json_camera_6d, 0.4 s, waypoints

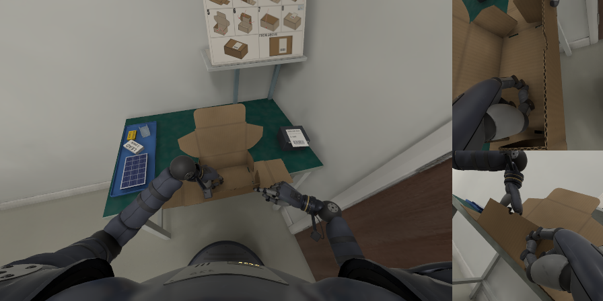R 160 189 622, -66 22 72, -60 -73 -32, 0, tips 33 78 94, 29 109 121, 5 40 64, -10 38 59, -22 37 55. L -76 157 630, -18 71 69, -72 38 -58, 0, tips 32 -78 94, 29 -110 120, 6 -40 64, -10 -38 58, -22 -37 55. Base. Head 0 52. Camera 1369, 0 -62 -79
{"right": {"position": [0.160, 0.189, 0.622], "rotation": [-0.456, 0.646, -0.612, -0.601, -0.731, -0.323], "gripper": 0.000, "thumb": [0.033, 0.078, 0.094], "index": [0.029, 0.109, 0.121], "middle": [0.005, 0.040, 0.064], "ring": [-0.010, 0.038, 0.059], "little": [-0.022, 0.037, 0.055]}, "left": {"position": [-0.076, 0.157, 0.630], "rotation": [0.669, 0.598, -0.442, -0.721, 0.380, -0.579], "gripper": 0.000, "thumb": [0.032, -0.078, 0.094], "index": [0.029, -0.110, 0.120], "middle": [0.006, -0.040, 0.064], "ring": [-0.010, -0.038, 0.058], "little": [-0.022, -0.037, 0.055]}, "base": [0.000, 0.000, 0.000], "head": [0.000, 0.908]}

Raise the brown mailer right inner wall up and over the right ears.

{"right": {"position": [0.201, 0.194, 0.630], "rotation": [-0.500, 0.631, -0.593, -0.514, -0.768, -0.382], "gripper": 0.000, "thumb": [0.033, 0.080, 0.095], "index": [0.029, 0.110, 0.121], "middle": [0.005, 0.040, 0.064], "ring": [-0.010, 0.037, 0.059], "little": [-0.022, 0.037, 0.055]}, "left": {"position": [-0.079, 0.163, 0.637], "rotation": [0.662, 0.605, -0.442, -0.718, 0.344, -0.605], "gripper": 0.000, "thumb": [0.033, -0.078, 0.095], "index": [0.029, -0.110, 0.121], "middle": [0.006, -0.040, 0.064], "ring": [-0.010, -0.038, 0.058], "little": [-0.022, -0.037, 0.055]}, "base": [0.000, 0.000, 0.001], "head": [0.001, 0.905]}
